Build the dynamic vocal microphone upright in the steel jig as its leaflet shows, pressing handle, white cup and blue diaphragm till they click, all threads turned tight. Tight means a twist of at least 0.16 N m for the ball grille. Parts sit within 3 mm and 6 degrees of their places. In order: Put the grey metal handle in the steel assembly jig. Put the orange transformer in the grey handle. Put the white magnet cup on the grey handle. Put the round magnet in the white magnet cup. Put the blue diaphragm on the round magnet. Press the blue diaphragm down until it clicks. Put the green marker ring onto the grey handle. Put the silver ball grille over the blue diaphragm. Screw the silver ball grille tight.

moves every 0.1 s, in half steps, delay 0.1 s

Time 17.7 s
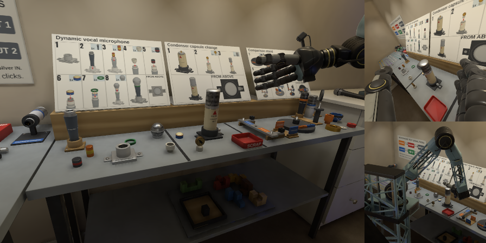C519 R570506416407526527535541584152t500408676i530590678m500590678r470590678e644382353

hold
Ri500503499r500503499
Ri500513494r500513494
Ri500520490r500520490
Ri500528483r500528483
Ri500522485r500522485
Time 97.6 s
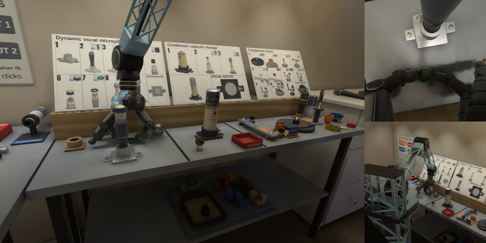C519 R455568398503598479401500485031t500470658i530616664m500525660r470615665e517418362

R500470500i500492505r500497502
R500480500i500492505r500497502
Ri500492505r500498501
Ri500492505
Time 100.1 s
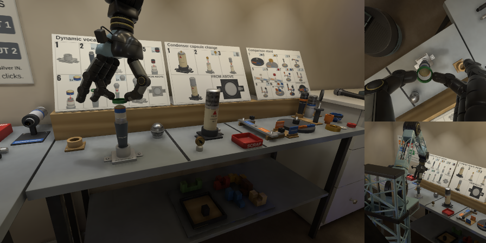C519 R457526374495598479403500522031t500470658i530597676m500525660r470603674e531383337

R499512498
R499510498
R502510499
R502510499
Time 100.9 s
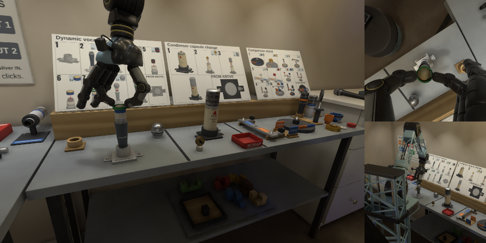C519 R457531374495598479402500522031t500470658i530597676m500525660r470603674e530385339

R500510500
R500512500
R500512500
R500510500
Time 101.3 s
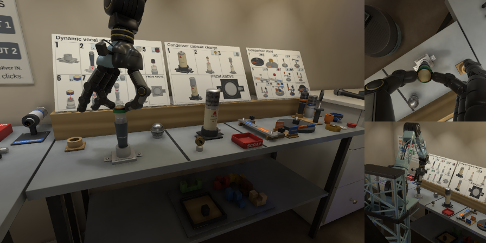C519 R457533374495598479402500522031t500470658i530597676m500525660r470603674e528386339

R500510500
R502510499
R500512500
R500510500
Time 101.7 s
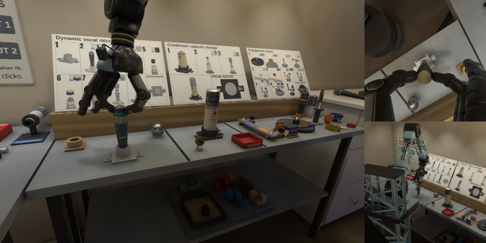C519 R457536374495598479402500522031t500470658i530597676m500525660r470603674e527387340

R500510500
R500512500
R500512500
R500512500
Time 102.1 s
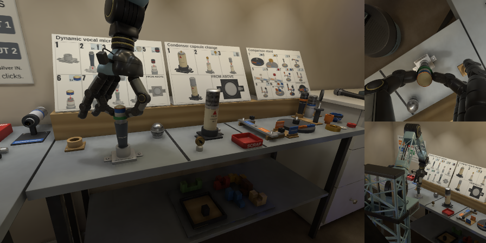C519 R457538374495598479402500522031t500470658i530597676m500525660r470603674e527388340

R500510500
R500508500
R500508500
R500508500
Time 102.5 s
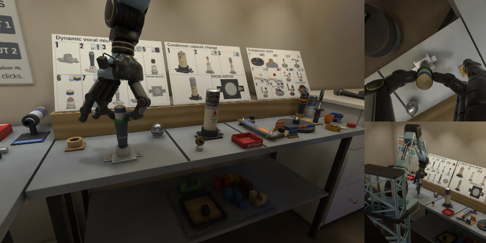C519 R457540374495598479402500522031t500470658i530597676m500525660r470603674e526389341

R500508500
R500500500
hold
hold
hold
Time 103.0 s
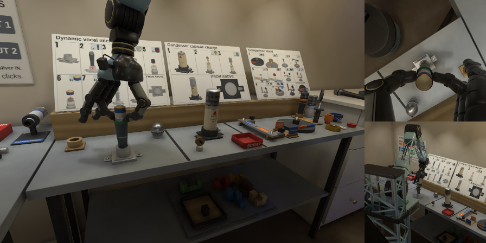C519 R457541374495598479402500522031t500470658i530597676m500525660r470603674e526390341

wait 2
Rt500505499m500493498r500504498
Rt500498507i500505497m500499504
Rt500477519i500514492m500525519r500512492
Rt500454520i500521487m500546520r500516488
Rt500447512i500520486m500556512r500513490
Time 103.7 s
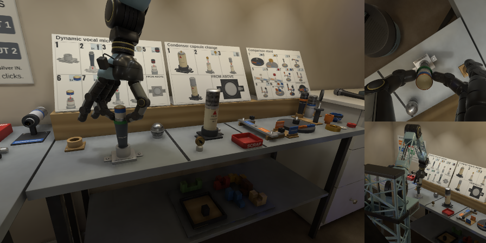C519 R457540374495598479402500522040t500466666i530602673m500529667r470608671e526389341

Ri500513490
Rt500480498i500509493r500505496
Rt500489497m500511498r500505496
Rt500493498r500505496
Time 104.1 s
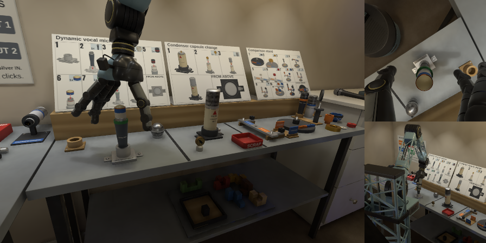C519 R457541374495598479402500522145t500414678i530622659m500583679r470618663e526390342

R502494499t500498498m500499499r500505495
R502478499t500503499m500492500
R501460502t500508499m500489500
R503446507500496500500t500509499m500490499
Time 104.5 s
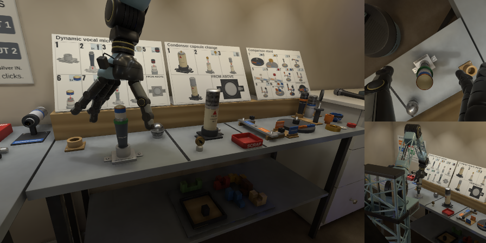C519 R457539373495598479402500522150t500411677i530624658m500585679r470621660e526389341

R507450519503490501500t500510500m500490500
R514478535505478502500t500509500m500490500
R519510548508470503500t500508500m500489500
R520528557508466503500t500507500m500489500
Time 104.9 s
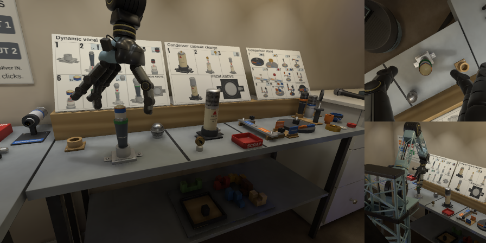C519 R459530377495598481401498514126t500422676i530624658m500572678r470620661e531385340

R520528557510466503500t500507500m500489500
R522524556510466504500t500507500m500489500
R522526556510466503500t500508499m500488500
R522526556510466503500t500509499m500488500
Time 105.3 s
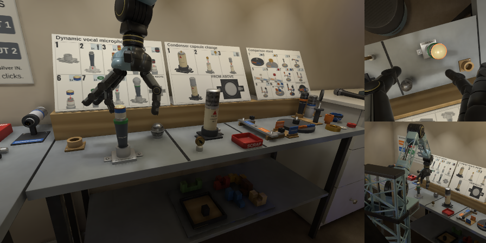C519 R463536389497599486401495489104t500430676i530624658m500558678r470620661e532388347

R520526557510466503500t500509500m500490500
R522526556510466503500t500509500m500495500
R523526558509466501500t500510500m500497500
R522524556509466501500t500510500
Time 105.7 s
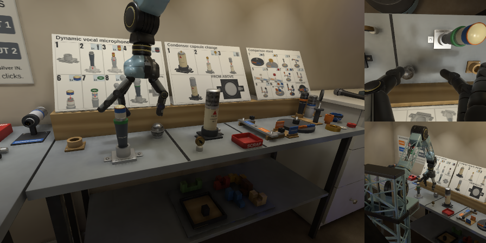C519 R467541401498600492407495464083t500440676i530624658m500546678r470620661e533393354

R521524554509466501500t500510500
R520522550508468499500t500501500m500497500
R518522545508472499500t500502500i500499501m500492499r500503497
R511518534506478500500t500502500i500501499m500499500r500505495
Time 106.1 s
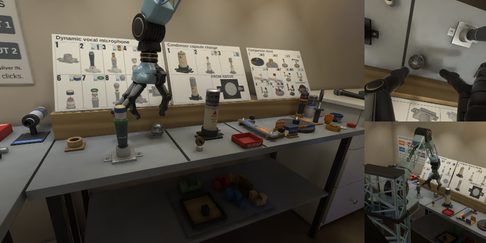C519 R472546413500600497419498442072t500449676i530624658m500545678r470620661e535397360

R508510527504486500500t500502500m500500499r500505495
R505504513502492499500t500504500m500504500r500505496
Ri500502498
Rr500505496
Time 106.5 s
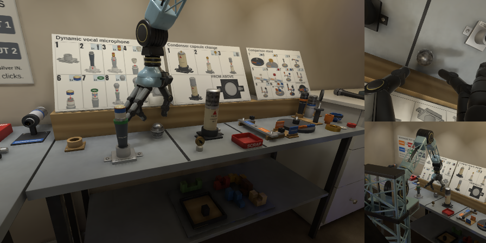C519 R474549419500600500426500433068t500451676i530623659m500543678r470619662e536400363

Rr500504496
R503502497
R510510487
R518516480t500502500i500502498m500498501
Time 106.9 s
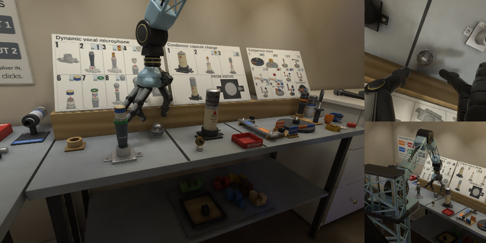C519 R474549418500600500426500432068t500453676i530623659m500544678r470624658e536399363

R519522482m500497500r500500501
R515526488t500506499i500499500m500491499r500496504e495502498
R507528495501500502500t500501500i500502498m500499500r500499501
R503528497t500501500i500505496
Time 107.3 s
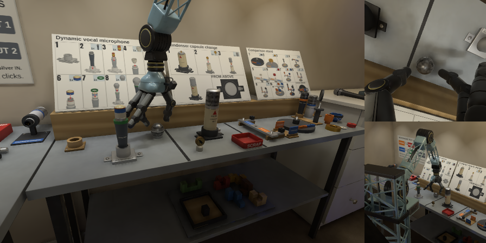C519 R477554415500600500426500433062t500455676i530621660m500541678r470625657e536399363

R502526499i500503497r500502498
R500526500i500504496r500503497
R498524501
R500520500
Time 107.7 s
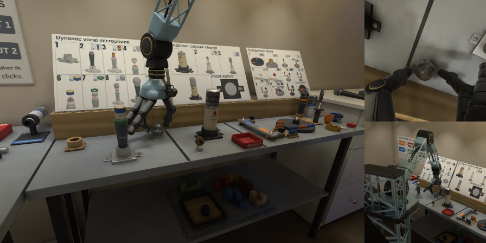C519 R478559415500600500426500433062t500456676i530623659m500541678r470622659e534402364

R500512500
Rr500504496
hold
Rt500502500m500498500r500503497
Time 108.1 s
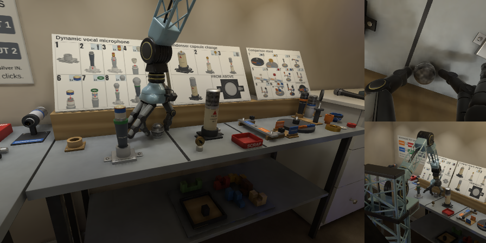C519 R478562415500600500426500433062t500456676i530625657m500542678r470622659e533404365

Rt500505500m500495500
hold
Rt500505500m500495500r500503497
Rt500505500m500495500
Rt500505500m500495500
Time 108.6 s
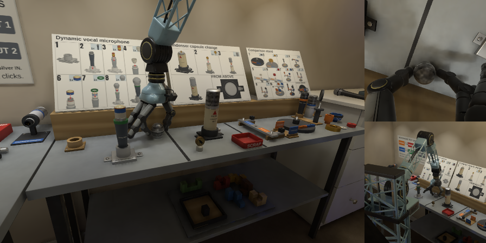C519 R478562415500600500426500433052t500461676i530625657m500536678r470621660e533404365

Rt500505500m500495500
Rt500501500m500498500
Rt500505499i500497503m500492498r500502498
Rt500509498i500493506m500485496r500498501
Rt500512497i500493506m500481495r500494504
R500496500i500492506r500493505
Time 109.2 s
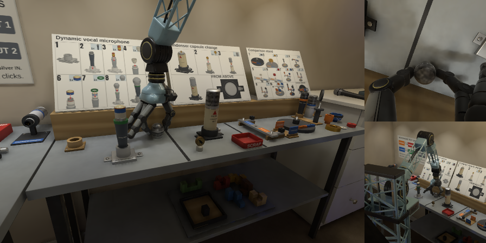C519 R478562415500600500426500433046t500463676i530622659m500533678r470619662e533404365

R500492500t500513497i500492506m500482495r500496503
R500486500i500492506r500499501
R502480499i500492505r500501500
R500470500i500492505
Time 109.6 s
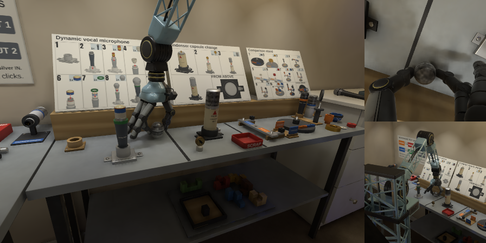C519 R478561415500600500426500433045t500464676i530613666m500532678r470608671e534403365

R500468500i500492505
R501478502i500492505r500497501
Ri500492504r500496502
R500500500r500495503
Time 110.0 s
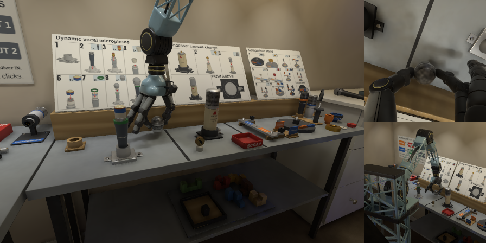C519 R478555415500600500426500433045t500464676i530603673m500532678r470607670e535400363

Ri500496502r500493503
R500496500i500496501
R499480503500494500500
R497462503500486500500r500495502
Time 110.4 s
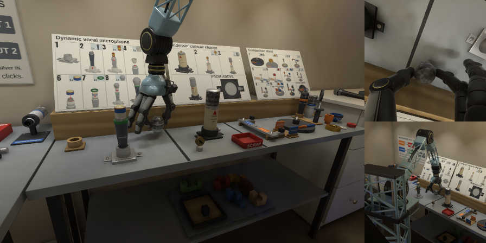C519 R478555415500600500426500433045t500464676i530596676m500532678r470599674e535400363

R497444503500476500500
R494432500500470500500
R492424497500466500500
R487420488499464498500
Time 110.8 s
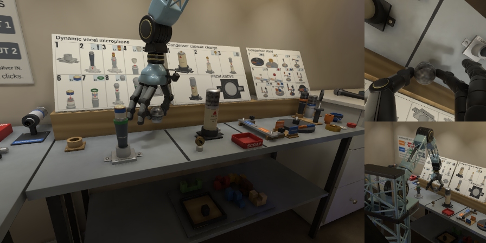C519 R477545415500600500438500422045t500464676i530594676m500532678r470595676e540394361

R484422481499464498500
R478426472500466500500
R475434458498464501500
R471444449497464499500
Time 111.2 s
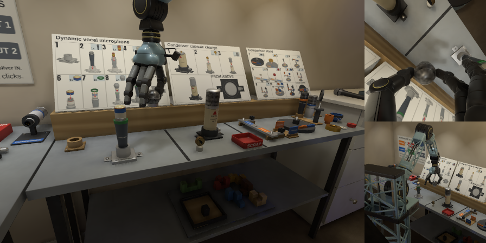C519 R474528411500600501460500408045t500464676i530594676m500532678r470595676e546387357

R468456442499464498500e500476468
R463468435500466500500e493480466
R462478427500466500500
R464488426500464500500
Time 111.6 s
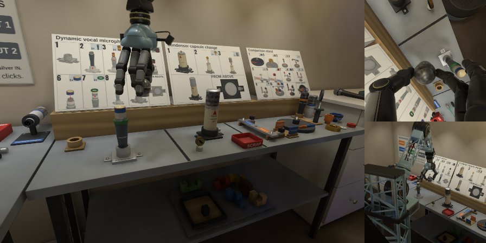C519 R467519399500600500485500401045t500464676i530594676m500532678r470595676e547381350

R464496426500464500500
R464500426498466501500
R469506433497468499500
R472508440497470499500
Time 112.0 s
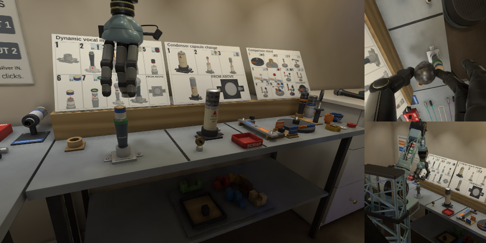C519 R459517384500600500511500401045t500464676i530594676m500532678r470595676e545379346

R477508453500478500500
R485506467501484502500
R493504483
hold
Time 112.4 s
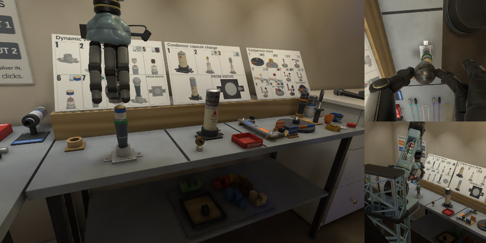C519 R455519374500600500528500404045t500464676i530594676m500532678r470595676e542380344

R499500498
hold
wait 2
R503502501
R505504502
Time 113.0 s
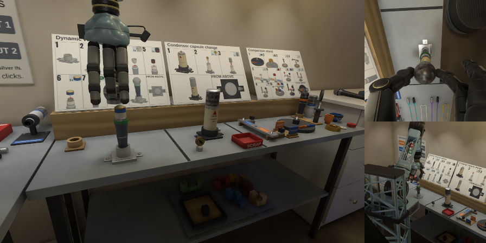C519 R454519373500600500529500404045t500464676i530594676m500532678r470595676e542380344

R508506503
R510506503
R510506503
R510504503
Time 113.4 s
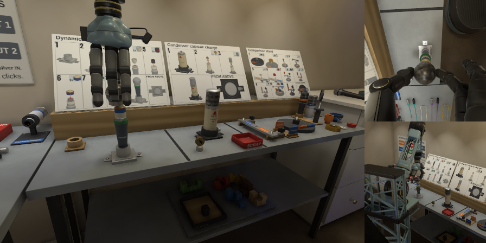C519 R456520373500600500529500404045t500464676i530594676m500532678r470595676e543380345

R509506501
R506508500
R503510501
R501512502
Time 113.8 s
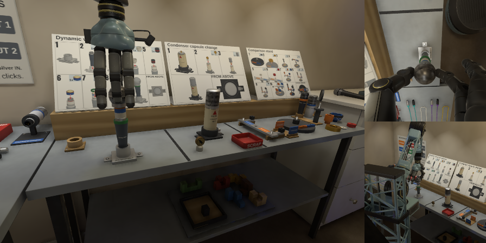C519 R457522373500600500529500404045t500464676i530594676m500532678r470595676e543380345

R500510500
R502510499
R502510499
R500512500
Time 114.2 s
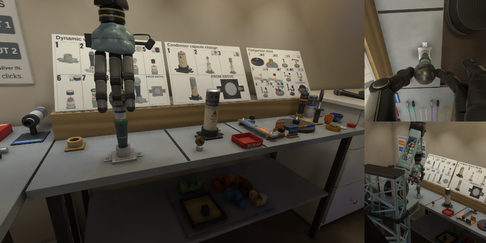C519 R457524373500600500529500404045t500464676i530594676m500532678r470595676e542381346

R500510500
R500510500
R500510500
R500512500
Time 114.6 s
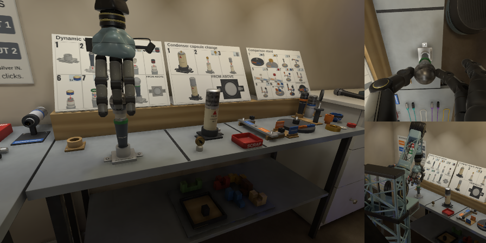C519 R457526373500600500529500404045t500464676i530594676m500532678r470595676e541382346

R500512500
R500510500
R500508500
R500508500
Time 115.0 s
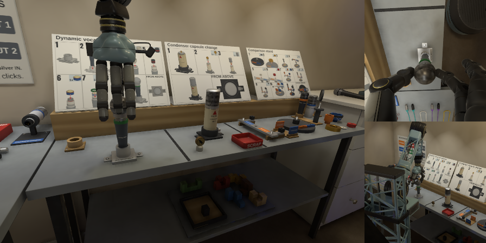C519 R457529373500600500529500404045t500464676i530594676m500532678r470595676e540383347

R502508499
R500508500
R500508500
R500510500
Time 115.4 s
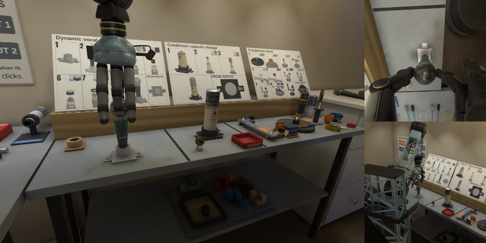C519 R457530373500600500529500404045t500464676i530594676m500532678r470595676e540384348

R500500500
hold
hold
hold
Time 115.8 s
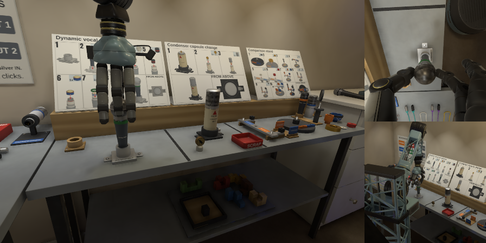C519 R457530373500600500529500404045t500464676i530594676m500533678r470595676e540384348

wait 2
R500500500500522500500
R500500500500546500500
R500502500500574500500
R500502500500592500500
